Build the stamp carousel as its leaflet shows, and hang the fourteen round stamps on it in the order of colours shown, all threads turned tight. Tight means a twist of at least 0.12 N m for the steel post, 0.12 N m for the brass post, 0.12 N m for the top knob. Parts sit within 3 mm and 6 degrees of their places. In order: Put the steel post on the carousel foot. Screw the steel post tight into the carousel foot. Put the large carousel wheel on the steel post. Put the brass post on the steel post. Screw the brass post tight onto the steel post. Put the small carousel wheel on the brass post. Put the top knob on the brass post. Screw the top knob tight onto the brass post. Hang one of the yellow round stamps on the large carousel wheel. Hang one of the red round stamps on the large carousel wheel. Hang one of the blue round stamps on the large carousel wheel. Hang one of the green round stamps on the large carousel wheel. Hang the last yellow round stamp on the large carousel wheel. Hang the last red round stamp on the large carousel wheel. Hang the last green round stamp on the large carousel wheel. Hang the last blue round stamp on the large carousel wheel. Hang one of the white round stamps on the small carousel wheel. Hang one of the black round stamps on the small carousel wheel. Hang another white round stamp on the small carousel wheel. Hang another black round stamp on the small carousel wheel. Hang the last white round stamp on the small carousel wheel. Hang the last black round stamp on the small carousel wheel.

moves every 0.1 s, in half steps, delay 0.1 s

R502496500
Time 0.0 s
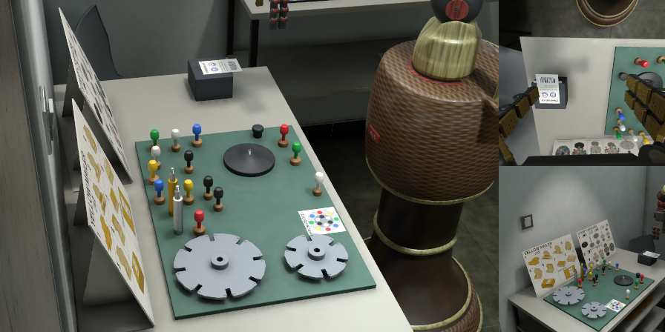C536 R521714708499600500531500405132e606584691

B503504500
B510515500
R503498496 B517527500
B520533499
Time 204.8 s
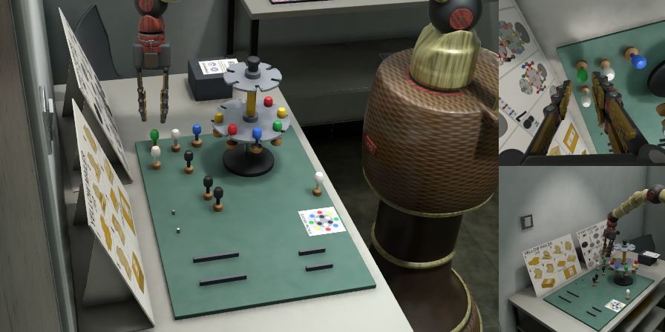C536 R451753648501597474600500505034e542635668

R503530496
R501536492
R504534490
R505526493500500500484
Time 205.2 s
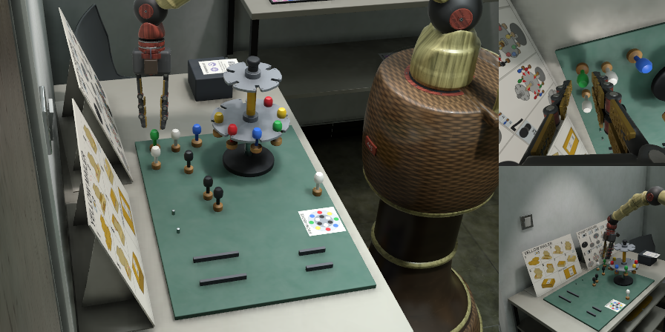C536 R450759647501597474600500505034e541639668

R505512495
R504504499
hold
hold
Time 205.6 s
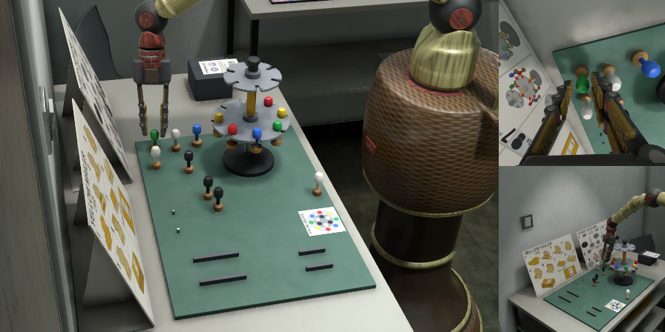C536 R451763646501597474600500505029e540641667

R502496498
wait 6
R504496499
hold
hold
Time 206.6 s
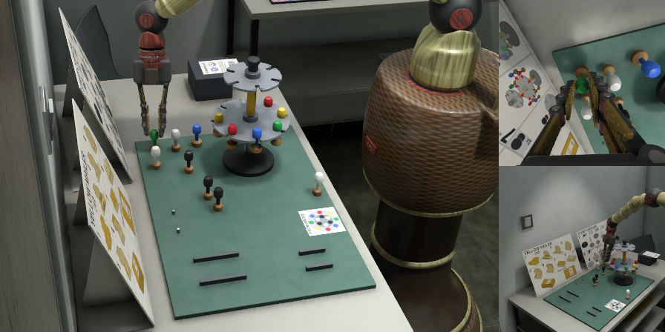C536 R451763646501597474600500505022e540641667

hold
R501480504500496500500
R503460509500490500500
R503426519500480500500
R512406524500470500500
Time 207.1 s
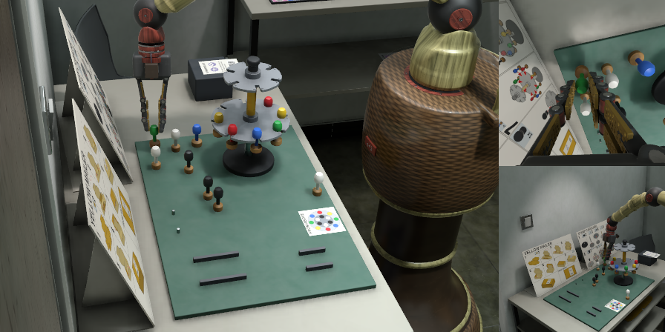C536 R451759647502597474600500510022e540639668

R534404524500464500500
R565422521500460498500
R597450514500460498500
R612470509500462498500
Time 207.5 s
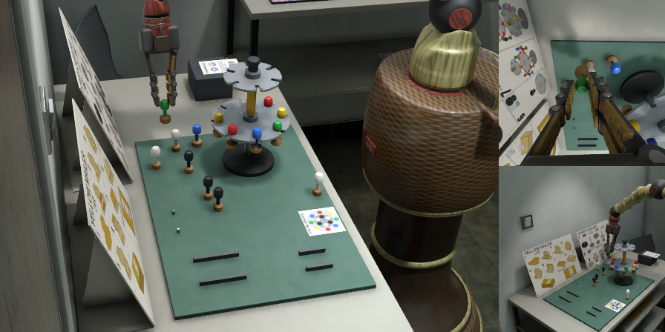C536 R459742652508597476594501534022e546629669

R621484504500466498500
R613486503500468498500
R589488503500474498500
R560490502500482498500
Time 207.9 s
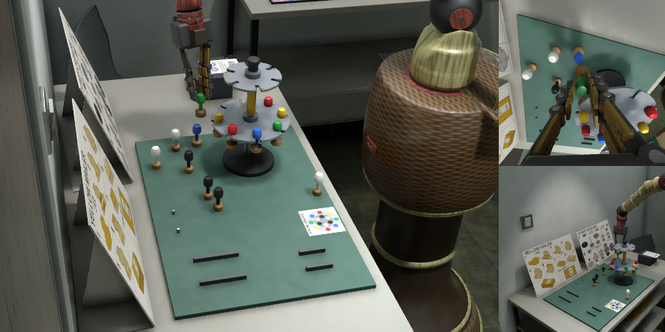C536 R481739653513597478584501554022e559616669

R530496501498490498500
hold
R504498501
hold
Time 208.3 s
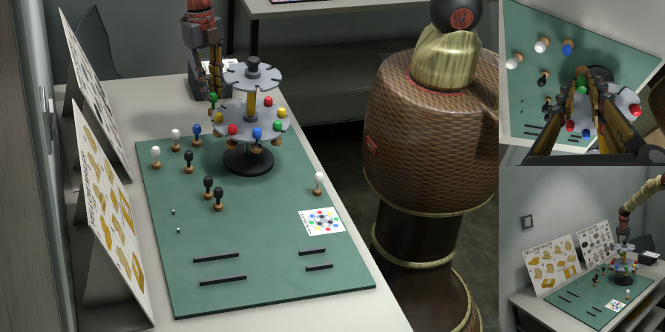C536 R487739653516596479580500560022e563613669

hold
hold
R511498494
R518500487
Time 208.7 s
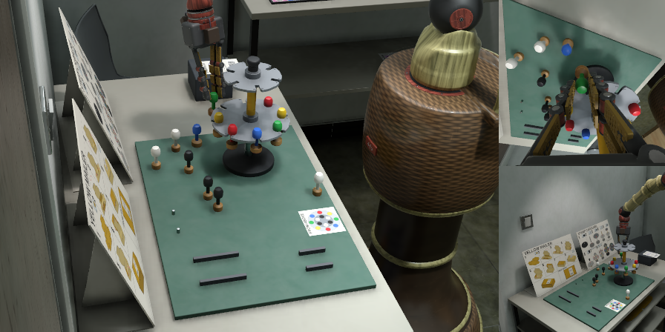C536 R487739654515596479580500559022e563613669

R528502480502500500500
R530500481
R530504481
R523504484500500500512
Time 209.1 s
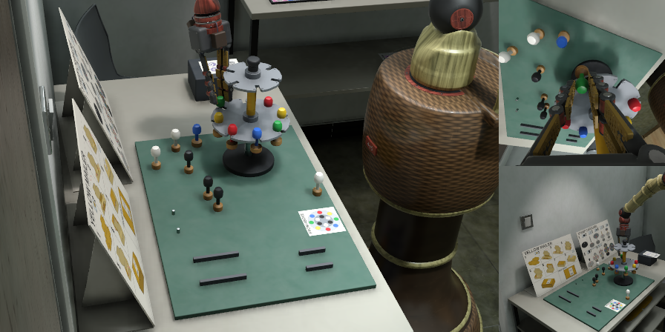C536 R492740650515597480580500559022e566611668

R516506491
hold
hold
hold
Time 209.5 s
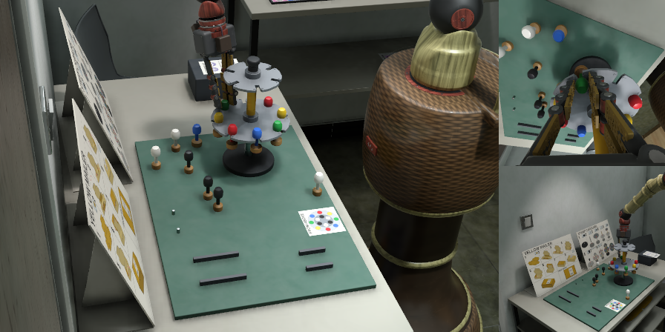C536 R494741648515597480580500559026e567611667

hold
hold
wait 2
R494496511
R486494522
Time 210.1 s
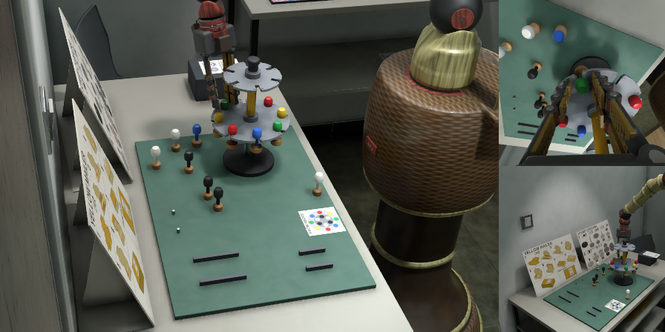C536 R494741648516597480580500559034e567611667

R473492538
R464494545
R455508539500502500500
R451526524500504500500
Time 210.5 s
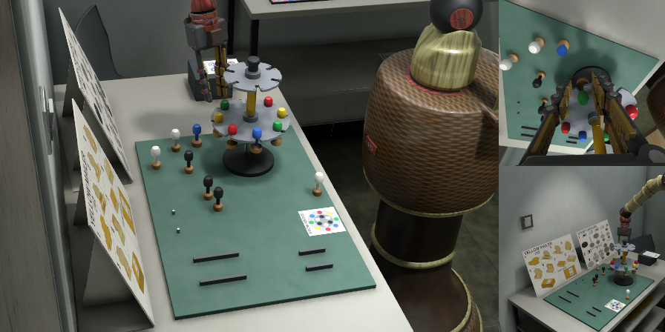C536 R488740656515597479580500559034e564613669

R450548506500508500500
R450556494500508502500
R463550490502508502500
R477532492
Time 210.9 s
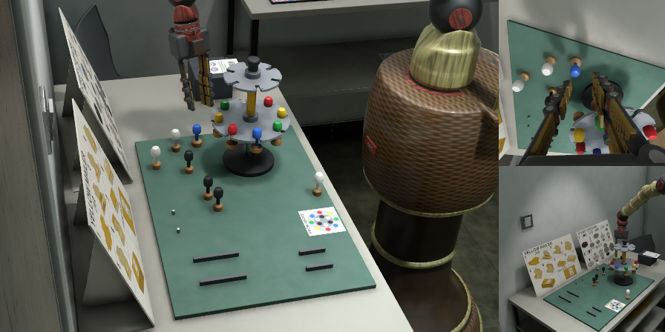C536 R477750657515596478583499556034e554622671

R491510494
hold
R502496498
hold
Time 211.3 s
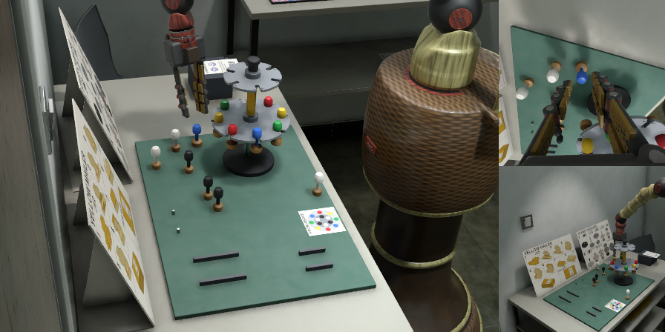C536 R475753656514597479584500554034e551625670

hold
hold
R505506497
R507516495
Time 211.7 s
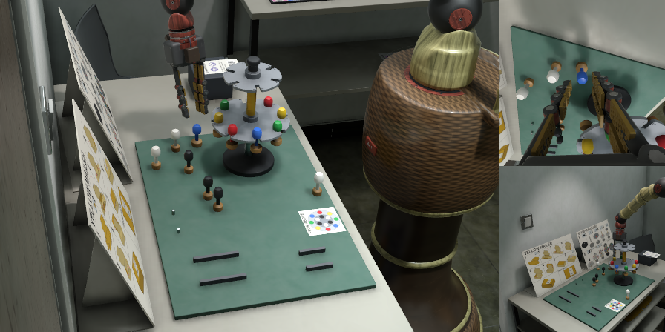C536 R475753656514597479584500554034e551626670

R510530491498500500500
R508538489
R508536489
R505526493500500500484
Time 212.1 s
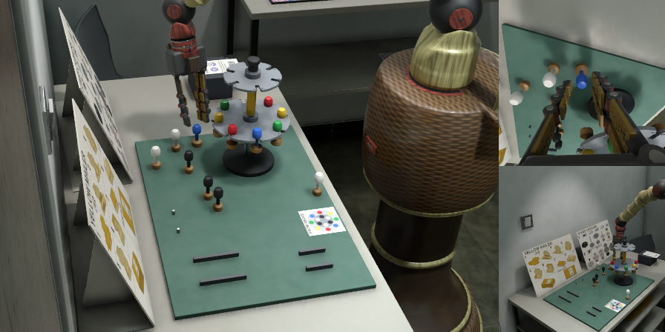C536 R476760655515596478584500554034e550628670

R505510497
R504504499
hold
R502498498
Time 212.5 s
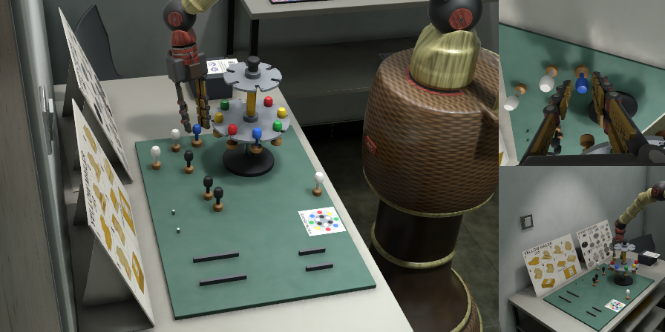C536 R476763654515596478584500554031e549630670

hold
hold
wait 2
R500482502
R497464508
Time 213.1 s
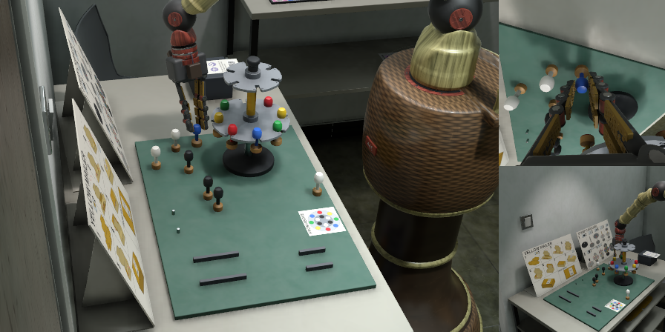C536 R476763654515596478584500554022e549631669

R493432515500498502500
R499412520
R516406525500496500500
R544422528500496498500
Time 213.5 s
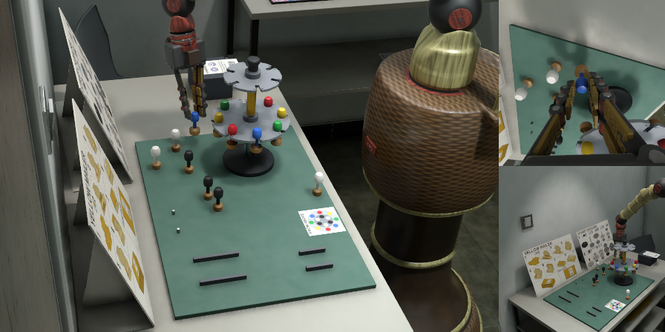C536 R475752656514597478583501555022e552625671

R575448527500496498500
R597468525500496498500
R607482524500496498500
R602484523500496500500
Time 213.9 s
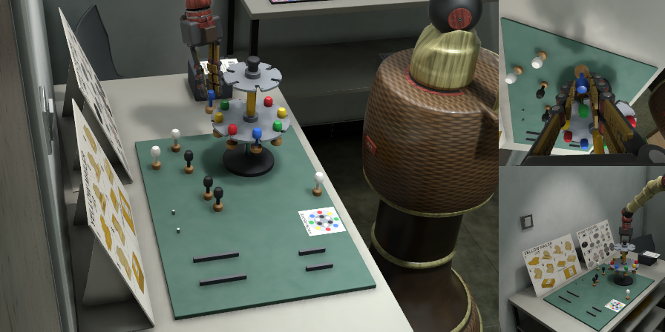C536 R488741662515597478582500557022e563613673

R580488518
R553492509500498498500
R524496504
R508498501
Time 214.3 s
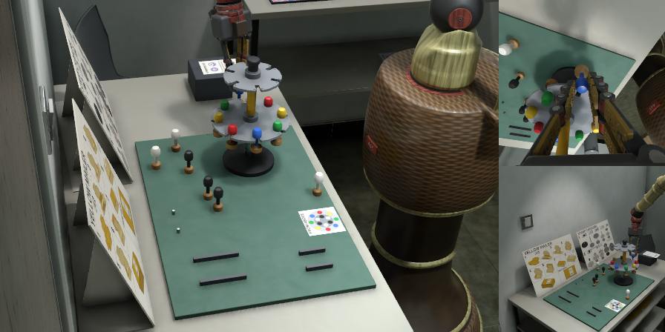C536 R504739666514597478581501559022e574606674

hold
hold
hold
R506496489
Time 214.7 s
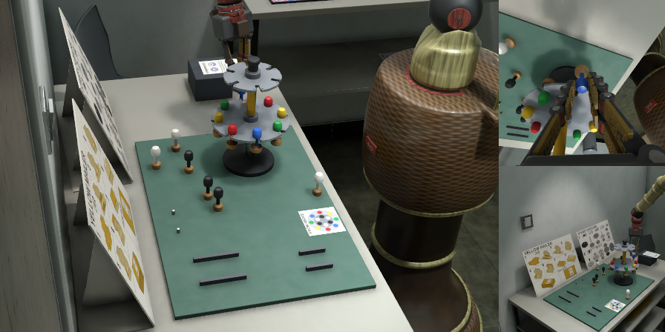C536 R505739666515596479581500559022e575606674

R508498479
R509498469
R510498465
R510500467
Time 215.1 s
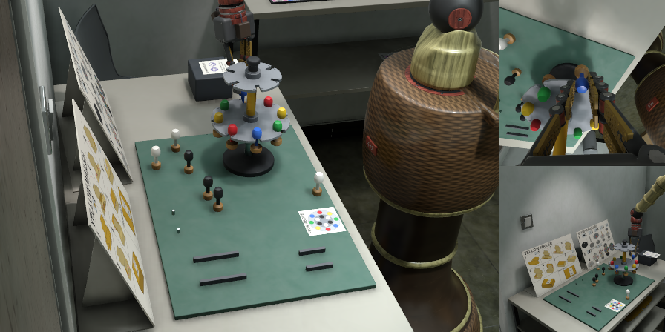C536 R506739662515596479581500559022e575605673

R509504473500500500512
R507504485
hold
R502498500
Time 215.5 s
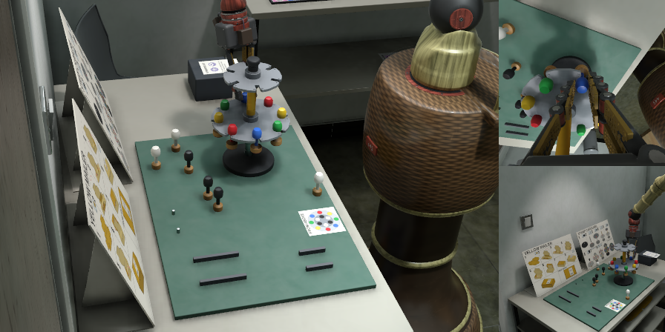C536 R507741657515597479581500559022e575605671

hold
hold
hold
hold
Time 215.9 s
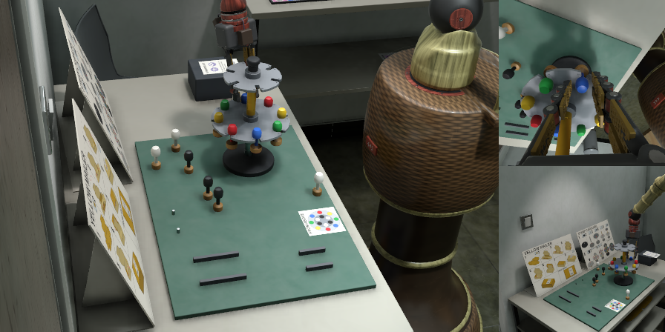C536 R507741657515597479581500559034e575605671

hold
R494494513
R483492526
R468490543
R457492552
R441496549
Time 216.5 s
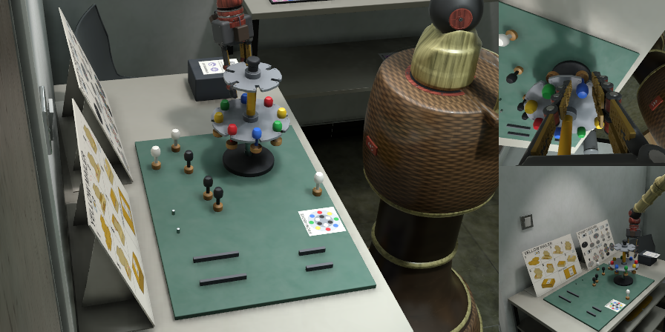C536 R503740661516596479581500559034e573606673

R429504535
R420514505500502502500
R417520474502504502500
R420522444
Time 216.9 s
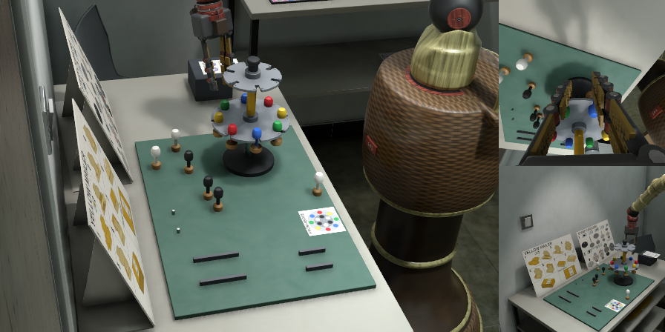C536 R489741668516596478581500558034e564613676

R423522426502502502500
R429522417500502502500
R431520415500504502500
R431520415
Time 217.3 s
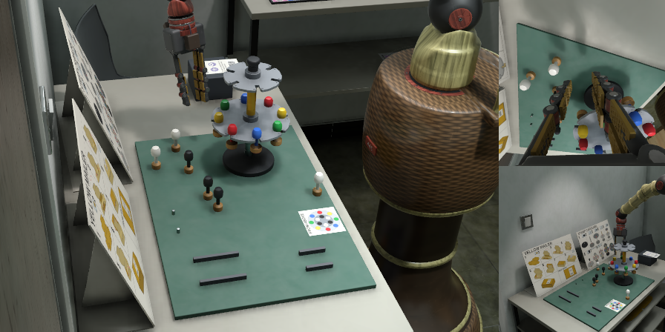C536 R473746656516597479582499557034e552623670

R431520415500504502500
R433520416
R436518420
R451512439500502502500
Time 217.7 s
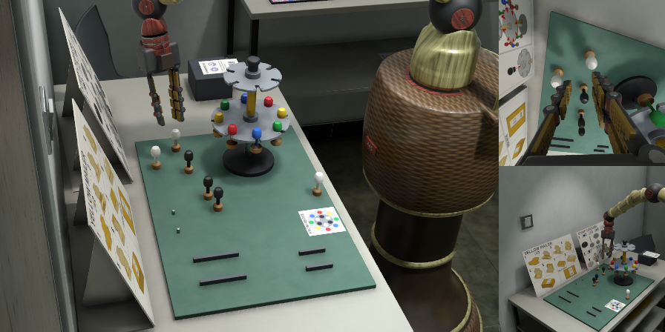C536 R459751639515597479583499555034e542635662

R470506460
R489500482
R499496494
hold
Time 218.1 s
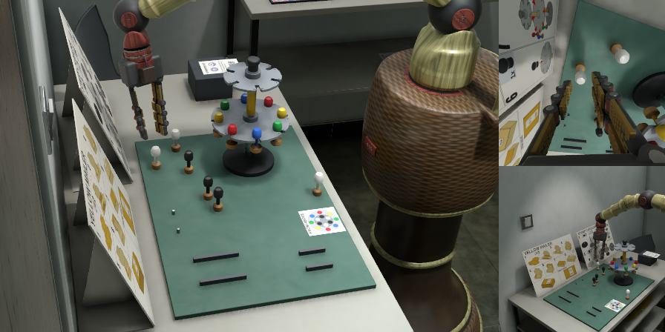C536 R451753630515597479584499555034e537643657

hold
hold
hold
R502506498
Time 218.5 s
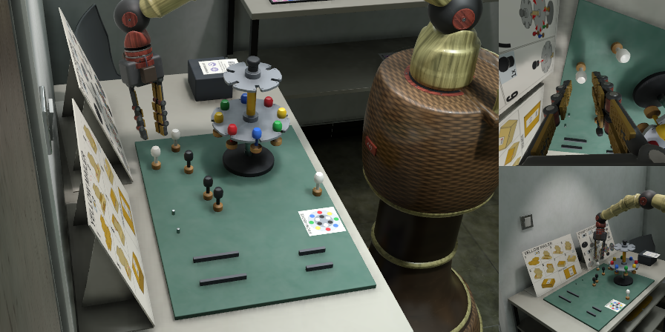C536 R451753630514597479584499555034e537643657

R505518495498502502500
R508532491
R510538491
R508534491
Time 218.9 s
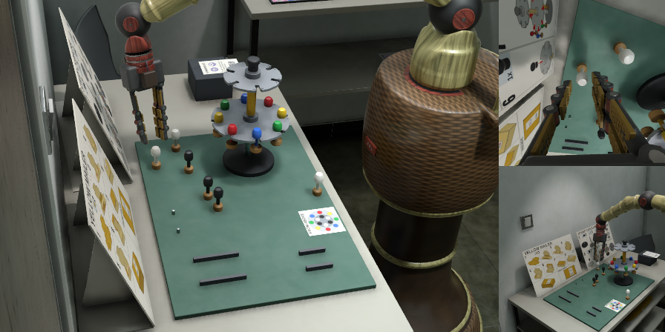C536 R452757629514596478584500554034e537644657

R507526493500500500484
R505514497
hold
hold
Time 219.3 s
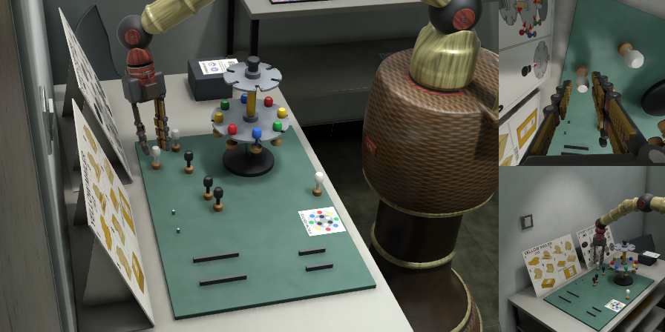C536 R453763628514596478584500554034e536647656

hold
hold
R502498500
hold
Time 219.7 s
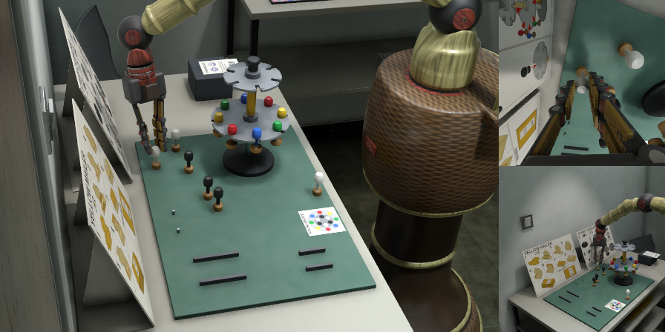C536 R453763628514596478584500554022e536647656

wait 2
R504484501500498502500
R506466501500494502500
R515436509500490500500
R528414517500488500500
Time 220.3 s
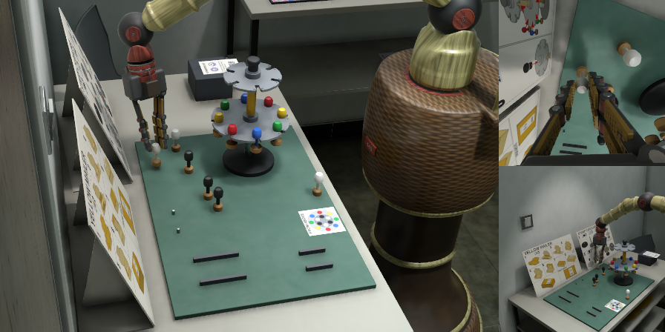C536 R453760628514597478583501556022e537645656

R542404527500486500500
R554404531500484500500
R559406534500482498500
R559406534500482498500
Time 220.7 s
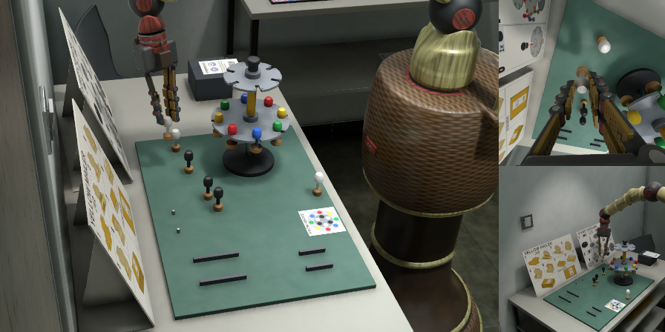C536 R461742633515597479577502564022e544631659

R557408534501484496500
R557406534500484498500
R557408536500484498500
R559408534500484498500
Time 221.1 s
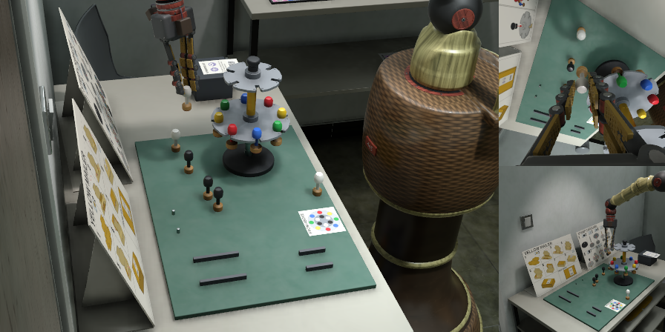C536 R473724640517597481569502572022e555616662

R565420525500484498500
R569436514502484498500
R560462502502488498500
R545482496500492498500
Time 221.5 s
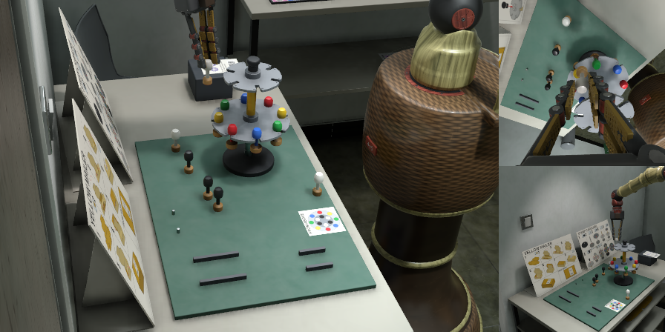C536 R485710644519597484562501579022e568604664

R523496494
R509498497
R502496500
hold
